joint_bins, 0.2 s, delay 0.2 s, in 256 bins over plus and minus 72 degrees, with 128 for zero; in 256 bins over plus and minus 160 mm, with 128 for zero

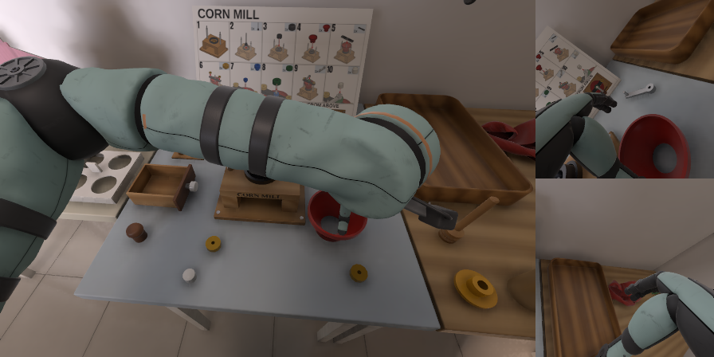R joints 149 62 -104 73 -139 133 -143, 600 -277 344, 0 0 -100, 54 -84 0, 81, tips 13 -10 103, 18 89 104, 3 90 105. L joints 117 25 -75 106 97 -106 126, 457 -124 97, 1 -1 -100, -96 28 -1, 81, tips 13 27 92, 17 -105 94, 3 -106 94. Torso joints 126. Base. Camera 234 1 405, 65 1 -76, 1 -100 0

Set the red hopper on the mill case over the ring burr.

128 128 128 128 128 128 128 255 128 128 128 128 128 128 128 128 128 128 128 128 128 128 128 128 255 128 121 132 127 134 131 128 132 129 128 128 128 128
